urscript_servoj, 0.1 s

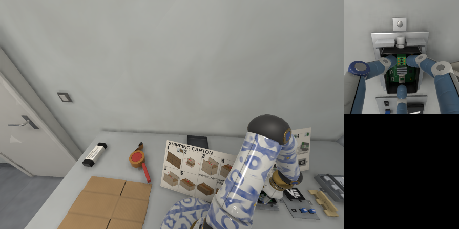R joints 39 40 -37 119 45 35 -66, 209 -379 893, 3 -2 -100, 75 -66 3, 43, tips 0 -17 147, 15 8 147, -46 27 147. Torso joints 591. Base. Camera 26 140 1630, 80 -10 -60, -13 -99 0
servoj([0.6738, 0.6923, -0.6493, 2.0693, 0.7853, 0.6096, -1.1509])
rq_move(178)
set_thumb([0.000, -0.017, 0.147])
set_index([0.015, 0.008, 0.147])
set_middle([-0.046, 0.027, 0.147])
set_torso([0.591])
set_base([0.000, 0.000, 0.0000])

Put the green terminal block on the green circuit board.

rq_move(171)
set_thumb([0.000, -0.021, 0.147])
set_index([0.017, 0.010, 0.147])
set_middle([-0.047, 0.028, 0.147])
set_base([0.000, 0.000, -0.0002])
